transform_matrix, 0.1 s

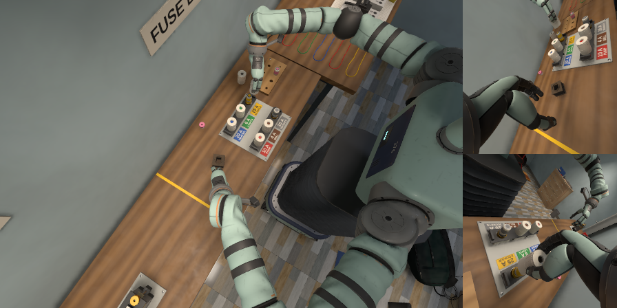R 531 -82 148, 0 0 -100, -45 89 0, 28, tips 13 18 104, 17 59 105, 4 59 105. L 450 302 151, 0 0 -100, -76 65 0, 46, tips 13 -10 104, 18 -69 105, 4 -69 105. Base. Camera 370 397 860, 14 -27 -95, -86 -51 2
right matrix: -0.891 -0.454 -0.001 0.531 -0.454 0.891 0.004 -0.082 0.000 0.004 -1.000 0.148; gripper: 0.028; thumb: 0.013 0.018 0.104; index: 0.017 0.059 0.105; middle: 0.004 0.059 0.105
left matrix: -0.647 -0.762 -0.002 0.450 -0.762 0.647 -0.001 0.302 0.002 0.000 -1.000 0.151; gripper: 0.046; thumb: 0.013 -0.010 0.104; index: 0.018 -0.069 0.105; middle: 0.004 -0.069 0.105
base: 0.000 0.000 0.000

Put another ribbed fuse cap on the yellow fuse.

right matrix: -0.838 -0.545 0.006 0.542 -0.545 0.838 0.003 -0.070 -0.006 -0.001 -1.000 0.148; gripper: 0.013; thumb: 0.015 0.043 0.097; index: 0.017 0.043 0.101; middle: 0.004 0.050 0.102
left matrix: -0.647 -0.762 -0.002 0.450 -0.762 0.647 -0.002 0.302 0.002 0.000 -1.000 0.151
